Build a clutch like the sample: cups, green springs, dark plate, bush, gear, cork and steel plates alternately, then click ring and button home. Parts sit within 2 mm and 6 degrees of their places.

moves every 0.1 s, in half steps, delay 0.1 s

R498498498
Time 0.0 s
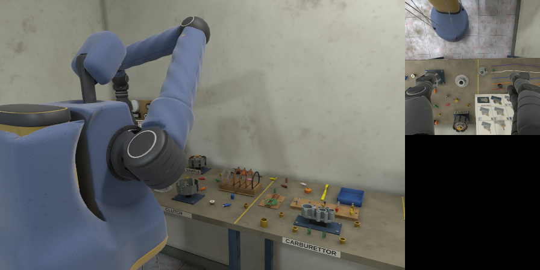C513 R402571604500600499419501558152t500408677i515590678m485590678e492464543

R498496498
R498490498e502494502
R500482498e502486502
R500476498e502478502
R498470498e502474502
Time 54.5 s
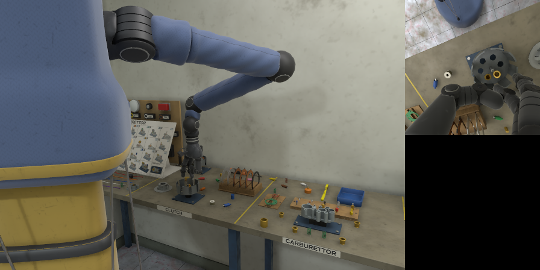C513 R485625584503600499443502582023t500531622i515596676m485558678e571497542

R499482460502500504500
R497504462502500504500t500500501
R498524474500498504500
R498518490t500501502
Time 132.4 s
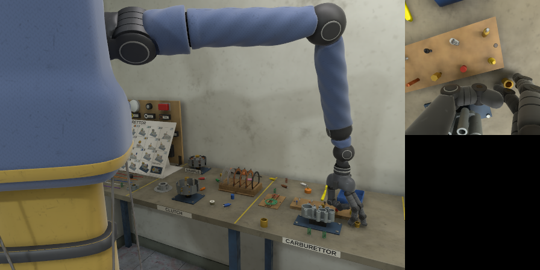C513 R630648526497600500564502423023t500532624i515596676m485559678e588467483

Rt500499498
Rt500499497i500493502
Rt500499497i500494501m500504499
Ri500491502m500507499
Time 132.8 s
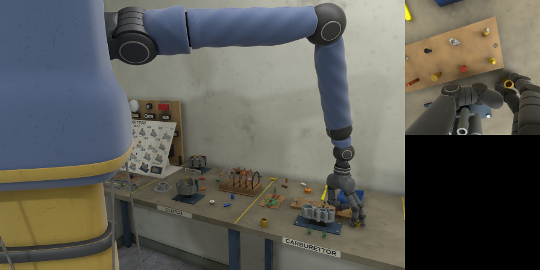C513 R630648526497600500564502423022t500531623i515590677m485562679e588467483

Ri500490502m500509498
Rt500500501i500488503m500512498
Ri500487503m500515497
Rt500501502i500486504m500518497
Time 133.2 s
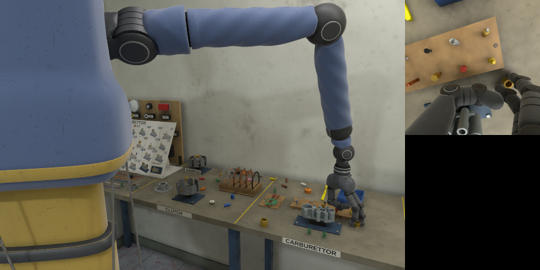C513 R630648526497600500564502423021t500531622i515588677m485562678e588467483

hold
hold
R498494498
R498488498
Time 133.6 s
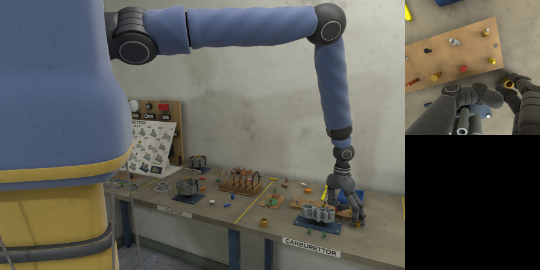C513 R630648526497600500564502423021t500532624i515588677m485563678e588467483

R498460498
R498430498
R498406498
R496396498
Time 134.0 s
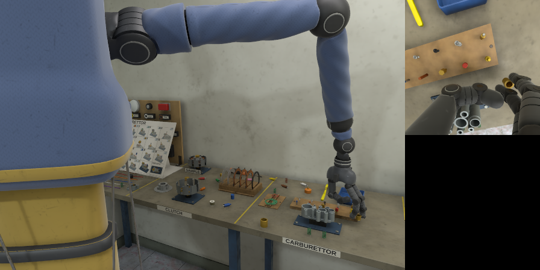C513 R630638526497600500564502423021t500532624i515588677m485563678e587462478

R498388498e491454450
R496390498e491462454
R488396504500498502500e489462460
R474406510498496502500e489464470
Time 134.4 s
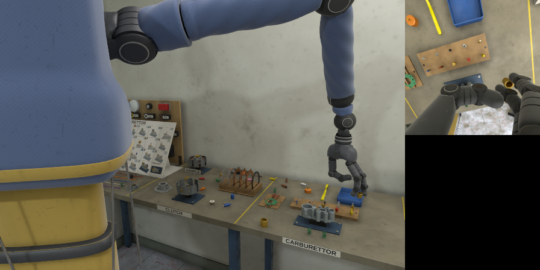C513 R629614526498600501564502423021t500532624i515588677m485563678e585449464

R442438521498492502500e492476482
R411472532500486502500e498490498
R397494540500482502500e504506512
R397500540498484502500e506512518
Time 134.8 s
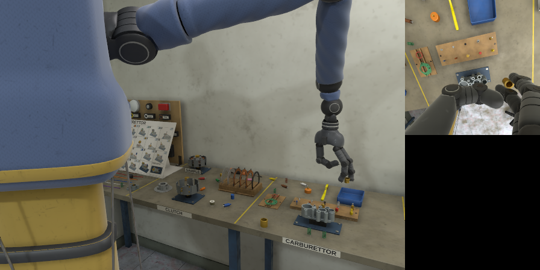C513 R615604531497600500570502429021t500532624i515588677m485563678e582442458

R397502540500484500500e506512518
R397502536500484500500e506514520
R395498538500484502500e508518522
R397498538500484502500e510524526
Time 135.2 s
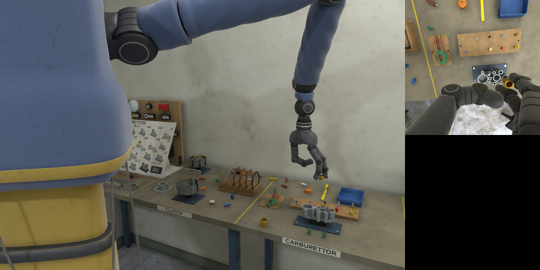C513 R593604539498600499578501438021t500532624i515588677m485563678e583443460

R397498538500484502500e509526530
R397500536500484502500
R397502536500484500500
R397500538500484500500
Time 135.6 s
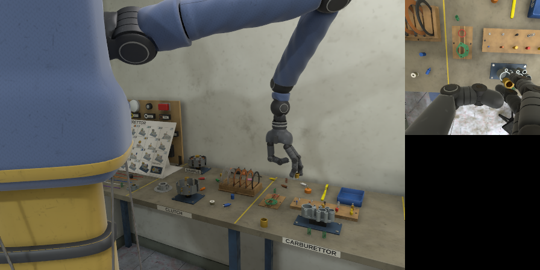C513 R571604548497600499585502448021t500532624i515588677m485563678e585447465

R397500536500482502500
R395498536500482502500
R395498536500484500500
R397500538500484500500
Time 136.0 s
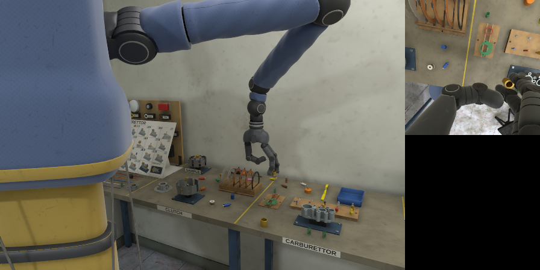C513 R548605556498600499591502459021t500532624i515588677m485563678e586454475

R397500536500484502500
R395500536500484502500
R397500534500484500500
R397498536500482500500
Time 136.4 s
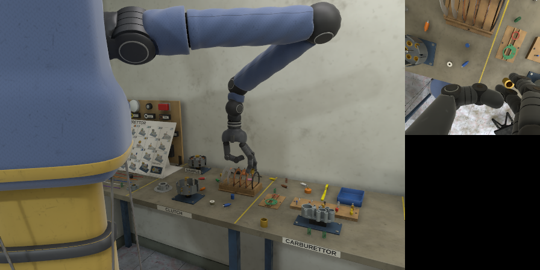C513 R526605564497600498596502471021t500532624i515588677m485563678e587466489

R397498534500482500500
R397498536500484500500
R397500534500484500500e478566590
R399500536500484500500e472560596
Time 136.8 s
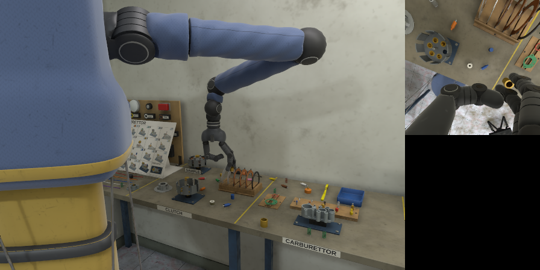C513 R504606572498600498599502483021t500532624i515588677m485563678e585481507

R401498536500484500500
R399498534498482500500
R397498534498482500500
R399502534500484500500
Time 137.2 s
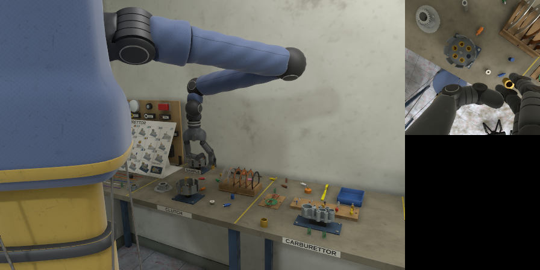C513 R483606580498600497600502496021t500532624i515588677m485563678e577495530

R403512532500484500500e448530597
R413524528500484500500e446502599
R442552519e461488573
R474580506502496500500e477490540
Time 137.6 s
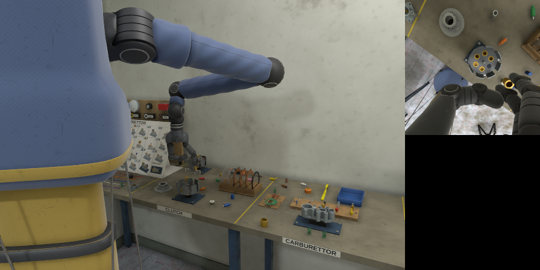C513 R463611587498600497600502508021t500532624i515588677m485563678e564503553

R496578500e492504510
R502558496e496516496
R500532494
hold
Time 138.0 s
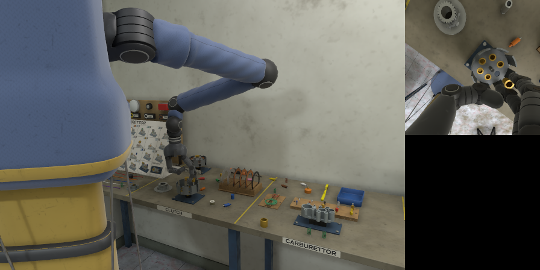C513 R462626587498600497600502509022t500532624i515588677m485563678e560503560

hold
hold
R494510498
R492524500
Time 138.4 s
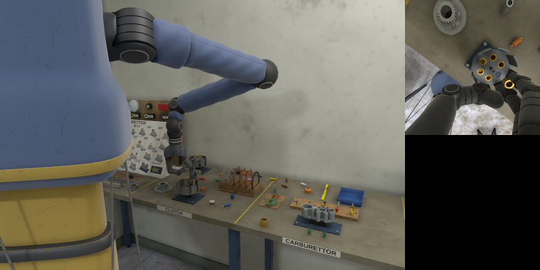C513 R462627587498600498600502509021t500532624i515588677m485563678e560504559

R492532500
R496532500
R498528498
R498522498
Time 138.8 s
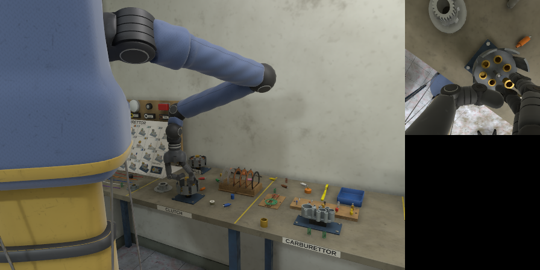C513 R461634588498600497600502509021t500532624i515588677m485563678e558508560

R496510498
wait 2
R498498498
hold
R496500498
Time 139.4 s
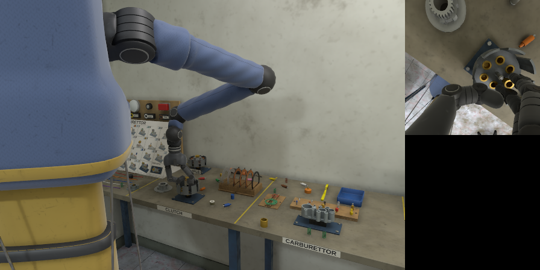C513 R461637587498600498600502509021t500532624i515588677m485563678e557510560

R498500498
R500500498
R498498498
R496496498i500497502m500502500
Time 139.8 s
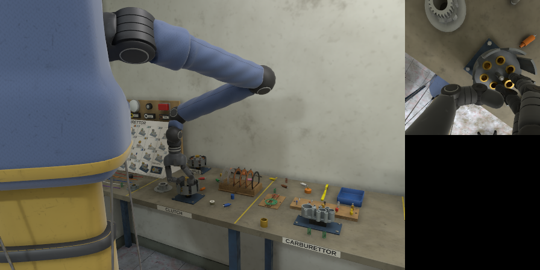C513 R461637587498600498600502509021t500532624i515588677m485563678e557510560

Rt500500501i500495503m500503500
Rt500500502i500493504m500504500
Rt500500501i500489505m500507500
Rt500499497i500487505m500509500
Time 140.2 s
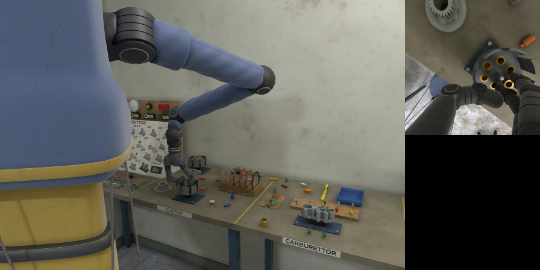C513 R461637587498600498600502509021t500532625i515589678m485562678e557510560

R498498498i500485504m500511499
R498500498
R500502498
R498498498i500498499m500505498
